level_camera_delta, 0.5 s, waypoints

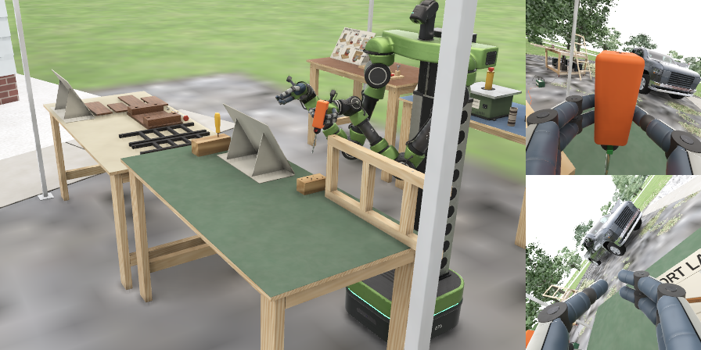R 84 647 2476, -70 6 -71, -47 71 53, 12, tips 0 -15 146, 12 14 147, -12 14 147. L 233 664 2227, -37 2 -93, -92 -14 37, 35, tips 0 27 144, 12 -26 146, -12 -26 146. Base. Camera 1815, 0 38 92, 100 0 0

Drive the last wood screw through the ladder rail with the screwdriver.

R500500500500500500501t500500500i500501500m500500500 L484604554503529482485t500464483i500529488m500529488 B500500500
